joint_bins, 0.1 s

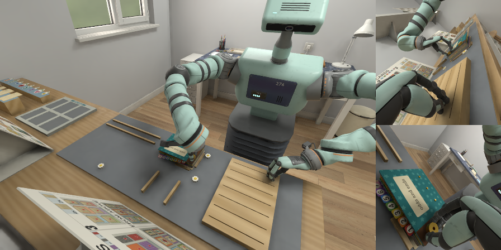R joints 104 41 -88 65 -120 148 -27, 538 -165 876, 0 0 -100, -97 -24 0, 14, tips 13 26 105, 20 52 105, 6 52 105. L joints -65 143 60 121 140 15 -50, 481 96 858, 24 -34 -91, -51 76 -41, 0, tips 12 -42 101, 21 -40 104, 3 -34 102. Torso joints 149. Base. Camera 957 35 1345, -72 -38 -58, -48 88 2

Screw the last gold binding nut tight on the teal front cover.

112 133 156 130 133 118 177 0 128 128 128 128 128 128 128 128 128 128 128 128 128 128 128 128 0 128 128 128 128 128 128 128 128 128 128 128 128 128
